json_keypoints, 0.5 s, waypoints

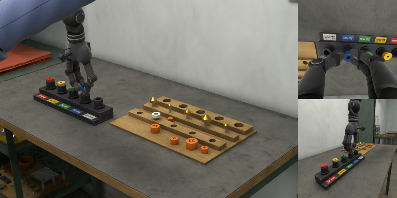R 614 -1 107, 9 7 -99, -12 99 6, 14, tips 0 -19 176, 15 16 177, -15 20 178. Camera -223 -1445 751, 57 72 -39, 78 -63 -4
{"arm": {"points": [602.4, -9.2, 226.0, 615.5, -17.7, 105.8, 611.5, 16.4, 107.8], "thumb": [0.0, -18.7, 175.7], "index": [15.2, 16.2, 176.6], "middle": [-15.2, 20.1, 177.8]}}

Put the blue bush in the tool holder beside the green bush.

{"arm": {"points": [610.8, -8.4, 212.9, 618.0, -10.7, 92.7, 615.7, 9.6, 93.9], "thumb": [0.0, 8.4, 162.8], "index": [15.2, -1.4, 168.8], "middle": [-15.2, -4.8, 167.1]}}
